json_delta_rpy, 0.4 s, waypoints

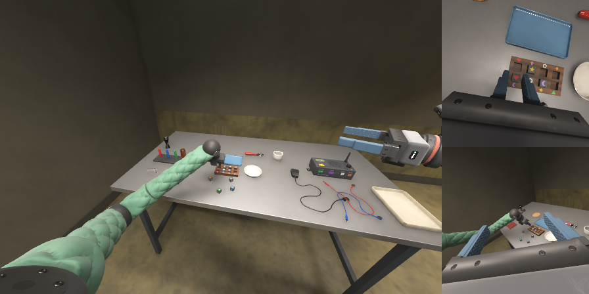R 596 -160 444, 38 92 -7, 92 -38 -7, 110. L 827 310 72, 52 9 -85, 17 -99 0, 26. Camera 148 31 614, 81 30 -50, 35 -94 0

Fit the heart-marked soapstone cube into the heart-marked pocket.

{"right": {"position": {"x": -1.3, "y": 0.0, "z": 0.8}, "rotation": {"roll": 0.0, "pitch": -0.1, "yaw": 0.0}}, "left": {"position": {"x": 6.0, "y": -5.9, "z": -12.4}, "rotation": {"roll": 0.1, "pitch": 0.0, "yaw": 0.2}}}
